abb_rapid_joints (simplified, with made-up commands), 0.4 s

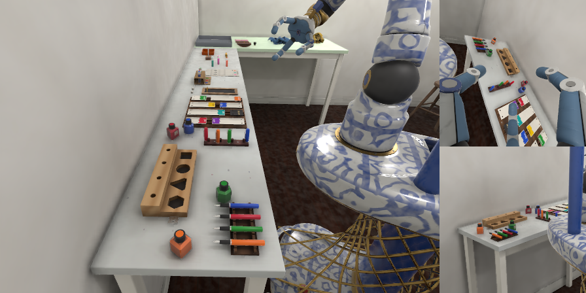R joints 80 18 26 115 45 94 -53, 356 -113 315, 32 87 -38, 95 -31 9, 94, tips 0 -59 147, 46 27 147, -46 27 147. Torso joints 524. Base. Camera 193 695 471, 35 -75 -56, -90 -43 2
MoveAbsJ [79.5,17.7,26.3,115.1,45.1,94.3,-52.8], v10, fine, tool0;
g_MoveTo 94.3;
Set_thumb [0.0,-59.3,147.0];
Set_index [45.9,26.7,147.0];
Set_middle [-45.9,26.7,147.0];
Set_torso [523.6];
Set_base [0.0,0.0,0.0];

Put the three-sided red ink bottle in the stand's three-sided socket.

MoveAbsJ [68.2,17.4,23.0,116.0,40.6,82.9,-31.2], v150, fine, tool0;
g_MoveTo 63.7;
Set_thumb [0.0,-46.3,147.0];
Set_index [29.6,17.2,147.1];
Set_middle [-29.6,17.2,147.1];
Set_base [-0.1,-0.1,0.0];
